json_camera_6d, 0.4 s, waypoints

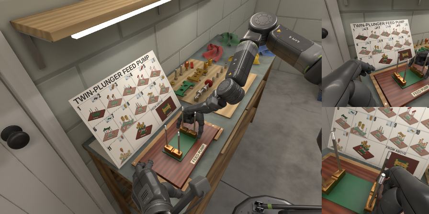R 111 93 740, -17 92 36, -80 -34 48, 55, tips 16 -1 125, 15 95 126, 6 44 67, -10 40 59, -22 40 53. L 10 187 483, 36 22 91, 74 52 -42, 96, tips 15 12 123, 21 -106 124, 4 -106 125, -13 -107 122, -28 -104 102. Base. Camera 610, -8 -75 -65
{"right": {"position": [0.111, 0.093, 0.740], "rotation": [-0.568, 0.210, -0.796, -0.805, -0.343, 0.484], "gripper": 0.055, "thumb": [0.016, -0.001, 0.125], "index": [0.015, 0.095, 0.126], "middle": [0.006, 0.044, 0.067], "ring": [-0.010, 0.040, 0.059], "little": [-0.022, 0.040, 0.053]}, "left": {"position": [0.010, 0.187, 0.483], "rotation": [0.568, -0.823, -0.024, 0.742, 0.525, -0.417], "gripper": 0.096, "thumb": [0.015, 0.012, 0.123], "index": [0.021, -0.106, 0.124], "middle": [0.004, -0.106, 0.125], "ring": [-0.013, -0.107, 0.122], "little": [-0.028, -0.104, 0.102]}, "base": [0.000, 0.000, 0.000]}

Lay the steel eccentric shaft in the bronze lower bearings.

{"right": {"position": [0.110, 0.085, 0.732], "rotation": [-0.568, 0.210, -0.796, -0.805, -0.343, 0.485], "gripper": 0.056, "thumb": [0.015, -0.002, 0.125], "index": [0.015, 0.095, 0.126], "middle": [0.006, 0.044, 0.074], "ring": [-0.010, 0.041, 0.063], "little": [-0.021, 0.039, 0.058]}, "left": {"position": [0.010, 0.187, 0.483], "rotation": [0.568, -0.822, -0.024, 0.742, 0.525, -0.417], "gripper": 0.096, "thumb": [0.015, 0.012, 0.123], "index": [0.021, -0.106, 0.124], "middle": [0.004, -0.106, 0.125], "ring": [-0.013, -0.107, 0.122], "little": [-0.028, -0.104, 0.102]}, "base": [0.000, 0.000, 0.000]}
